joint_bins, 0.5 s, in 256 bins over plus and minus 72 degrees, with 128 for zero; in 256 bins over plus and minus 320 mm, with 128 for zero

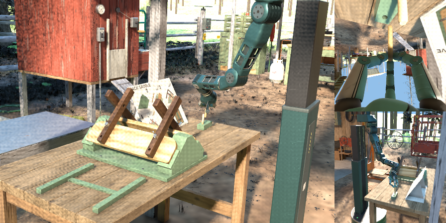R joints 20 19 65 -45 -86 4, 486 -317 125, 41 -73 -55, 88 15 45, 10, tips 0 -14 152, 13 8 152, -9 5 150. Torso joints 799. Base. Camera -481 1747 641, 50 -83 -25, -85 -52 4

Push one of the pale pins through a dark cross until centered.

110 126 155 172 95 168 0 128 130 127 126 127 127 130 127 127 128 128 128 128
